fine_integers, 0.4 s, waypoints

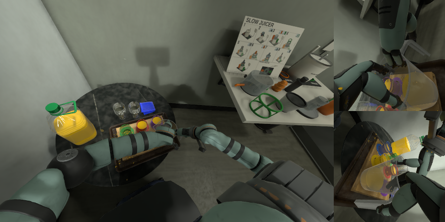R 386 -312 565, 29 -22 -93, 56 83 -2, 45, tips 12 11 105, 18 67 106, 4 69 106. L 432 -236 568, 11 8 -99, -65 76 -1, 81, tips 11 3 105, 17 -89 104, 3 -91 104. Base. Head -29 39. Camera 244 -43 1171, 42 -37 -83, -45 -88 16
38650,-31246,56474,8161,26601,-1829,4469,1224,1069,10465,1815,6714,10572,365,6883,10569,43218,-23631,56830,-10447,28220,620,8060,1118,325,10511,1744,-8903,10417,348,-9124,10407,0,0,0,-4975,6803

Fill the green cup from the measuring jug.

38471,-31155,57274,8229,26606,-1854,3015,1812,4571,9461,1739,4348,10034,358,5415,10227,43309,-23452,57830,-10613,28191,758,8042,1525,3812,8517,1807,-9238,10250,-242,-12109,8763,0,2,4,-4946,6811
